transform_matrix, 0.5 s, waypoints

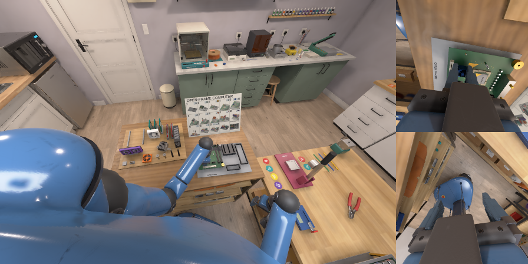R 299 -240 956, 0 0 -100, -26 -97 0, 94. L 466 113 902, 0 0 -100, 90 44 0, 21. Base. Head 20 52. Camera 99 26 1704, 58 21 -79, 34 -94 0
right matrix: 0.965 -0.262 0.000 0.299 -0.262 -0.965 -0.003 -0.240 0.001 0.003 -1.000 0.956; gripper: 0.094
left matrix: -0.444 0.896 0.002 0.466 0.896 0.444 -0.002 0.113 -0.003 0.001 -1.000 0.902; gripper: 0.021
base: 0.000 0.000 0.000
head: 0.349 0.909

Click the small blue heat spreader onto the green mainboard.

right matrix: 0.965 -0.262 0.000 0.300 -0.262 -0.965 -0.003 -0.240 0.000 0.003 -1.000 0.955
left matrix: -0.444 0.896 0.000 0.466 0.896 0.444 -0.002 0.113 -0.001 -0.001 -1.000 0.887; gripper: 0.000
head: 0.347 0.909
